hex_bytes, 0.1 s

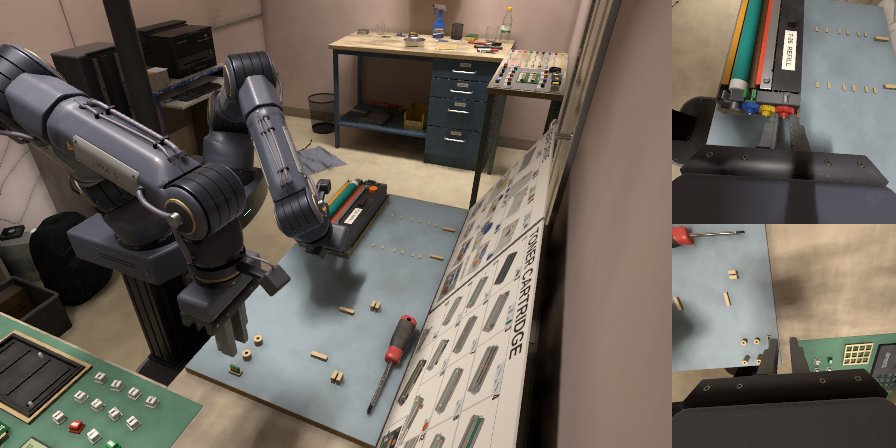R -151 469 423, 0 100 0, -42 0 -91, 16. L -15 584 788, 27 77 59, 91 0 -41, 16. Base. Camera 636, -1 55 83, 100 2 0

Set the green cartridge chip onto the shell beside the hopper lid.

7C87D3848800800800DAB8078017D2800800800DB9800800800
